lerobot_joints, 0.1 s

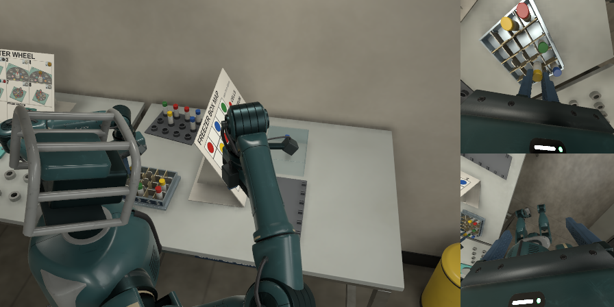R joints 134 33 -82 94 -47 115 -106, 328 -128 447, 0 0 -100, 0 -100 0, 110. L joints 94 117 -93 136 -91 92 -68, 217 436 112, 0 0 -100, -100 -5 0, 19. Torso joints 407. Base. Camera 37 -637 1122, 33 66 -68, 88 -47 -2
{"right_j1.pos": 134.4, "right_j2.pos": 32.7, "right_j3.pos": -82.2, "right_j4.pos": 94.0, "right_j5.pos": -46.7, "right_j6.pos": 115.3, "right_j7.pos": -105.7, "right_grip.pos": 100, "left_j1.pos": 94.2, "left_j2.pos": 116.8, "left_j3.pos": -93.4, "left_j4.pos": 135.8, "left_j5.pos": -91.0, "left_j6.pos": 91.9, "left_j7.pos": -68.0, "left_grip.pos": 17, "t1.pos": 407.0, "forward.pos": 0.0, "left.pos": 0.0, "turn_left.pos": 0.0}

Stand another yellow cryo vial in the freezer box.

{"right_j1.pos": 134.4, "right_j2.pos": 32.7, "right_j3.pos": -82.2, "right_j4.pos": 94.0, "right_j5.pos": -46.6, "right_j6.pos": 115.4, "right_j7.pos": -105.7, "right_grip.pos": 100, "left_j1.pos": 94.0, "left_j2.pos": 116.5, "left_j3.pos": -99.9, "left_j4.pos": 135.3, "left_j5.pos": -95.7, "left_j6.pos": 87.4, "left_j7.pos": -67.9, "left_grip.pos": 12, "t1.pos": 406.9, "forward.pos": 0.1, "left.pos": -0.1, "turn_left.pos": 0.0}
